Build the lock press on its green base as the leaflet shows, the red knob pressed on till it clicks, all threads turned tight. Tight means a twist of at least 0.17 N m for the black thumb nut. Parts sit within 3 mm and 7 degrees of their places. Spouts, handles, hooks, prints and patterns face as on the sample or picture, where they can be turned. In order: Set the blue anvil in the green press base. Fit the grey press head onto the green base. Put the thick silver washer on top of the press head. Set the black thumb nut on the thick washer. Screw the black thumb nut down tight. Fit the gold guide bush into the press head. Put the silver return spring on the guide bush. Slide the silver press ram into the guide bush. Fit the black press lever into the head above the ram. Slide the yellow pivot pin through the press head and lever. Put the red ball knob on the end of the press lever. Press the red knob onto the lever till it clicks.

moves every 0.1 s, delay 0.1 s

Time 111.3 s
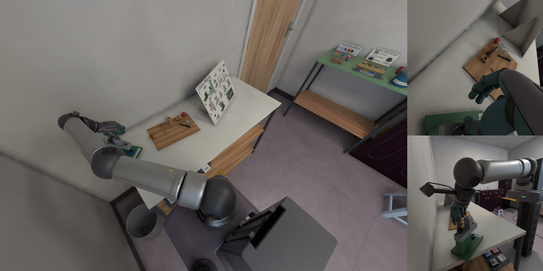C554 R376671378501600500572500569029t515527623i524571625m506571625r490540566l479539559e427608302

Rt500489502
Rt500488501
Rt501488501
Rt501487501
hold
R499500497500499501500t501486501
R498500497500490501500
R498500497500478501500t501485501
R498500496500467500500e496475455
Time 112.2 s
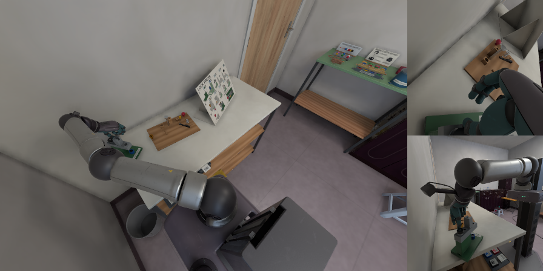C554 R377671379500600500568500573031t515525624i524571625m506571625r490540566l479539559e426607300

R499500495500460500500t500485501e498471455
R499500495500456500500t498484501e502468463
R500499497500455500500t498488501
R501499498500457500500t499492501
R502499500500461500500t499506500
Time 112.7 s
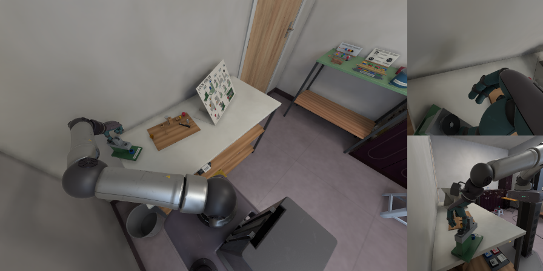C554 R376671378501600499509501600046t515510625i524571625m506571625r490540566l479539559e427590284

R502499500501473501500t500511499
R502498500501486501500t500511499
R502499499t500508499
R502499499500499500500
Rt498503500
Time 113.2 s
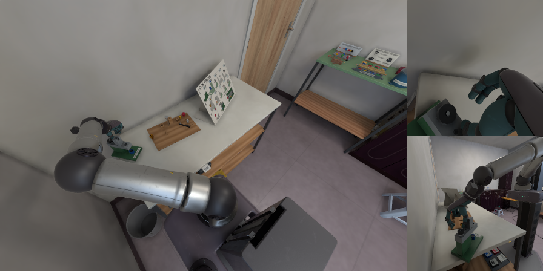C554 R376671378501600500485500599033t516523624i524571625m506571625r490540566l479539559e430583285

R502499500t498504500i500496500m500496500
Rt499504500i500495500m500495500
Rt499504500i500495500m500495500
Rt499504500i500495500m500495500
Rt499504500i500495500m500495500
Rt500504500i500495500m500495500
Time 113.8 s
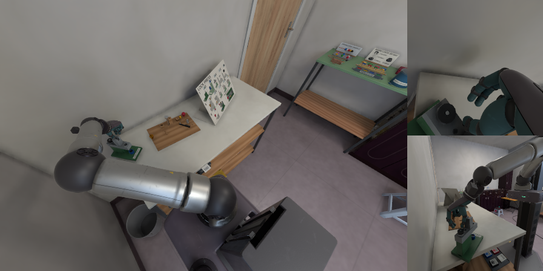C554 R376671378501600500485500599022t515528624i524565625m506565625r490540566l479539559e430583285

Rt500504500i500495500m500495500
Rt500504500i500495500m500495500
Rt500504500i500494500m500495500
Rt500504500i500494500m500495500
Rt500505500i500494500m500495500
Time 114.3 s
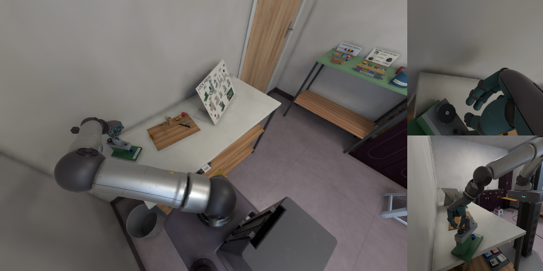C554 R376671378501600500484500599007t515535624i524556626m506557625r490540566l479539559e430583285

Rt500505500i500495500m500495500
Rt500505500m500496500
Rt500505500
Rt500508497i499495498m500495498
R501499500500509500500t502520491i497490495m499490494r500501498l500501498
